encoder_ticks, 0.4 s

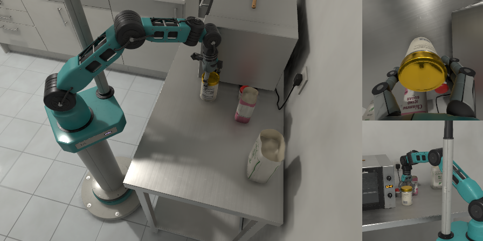R joints -74 48 62 5 64 -53, 214 602 1013, 7 8 -99, -53 85 4, 82, tips 0 -50 122, 19 41 123, 0 47 123, -19 43 123. Camera 837 69 1795, -51 31 -81, 51 86 1
1211,2595,2753,2108,2778,1445,82,0,-50,122,19,41,123,0,47,123,-19,43,123

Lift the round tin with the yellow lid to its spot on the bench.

1209,2587,2729,2115,2811,1439,64,0,-35,123,19,34,123,0,38,124,-19,35,124
